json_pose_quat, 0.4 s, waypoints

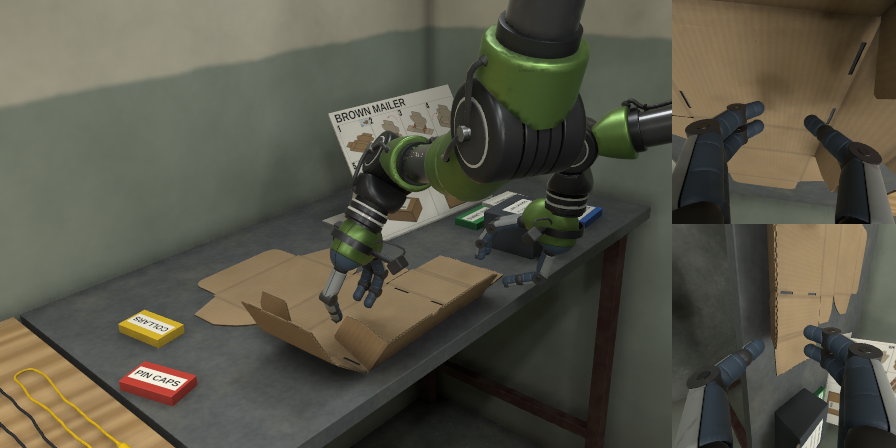R 330 -178 73, 69 8 -72, 72 1 69, 43, tips 0 -30 145, 12 30 147, -12 30 147. L 483 20 49, 21 -9 -97, 11 99 -7, 44, tips 0 31 145, 12 -30 147, -12 -30 147. Base. Camera -101 785 575, 57 -73 -38, -80 -60 -5
{"right": {"position": [0.330, -0.178, 0.073], "rotation": [0.237, 0.642, 0.670, 0.290], "gripper": 0.043, "thumb": [0.000, -0.030, 0.145], "index": [0.012, 0.030, 0.147], "middle": [-0.012, 0.030, 0.147]}, "left": {"position": [0.483, 0.020, 0.049], "rotation": [0.109, 0.052, 0.992, -0.039], "gripper": 0.044, "thumb": [0.000, 0.031, 0.145], "index": [0.012, -0.030, 0.147], "middle": [-0.012, -0.030, 0.147]}, "base": [0.000, 0.000, 0.000]}

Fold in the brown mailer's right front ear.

{"right": {"position": [0.333, -0.179, 0.067], "rotation": [0.240, 0.666, 0.638, 0.304], "gripper": 0.044, "thumb": [0.000, -0.031, 0.145], "index": [0.012, 0.029, 0.147]}, "left": {"position": [0.483, 0.020, 0.048], "thumb": [0.000, 0.031, 0.146], "index": [0.012, -0.029, 0.147]}}
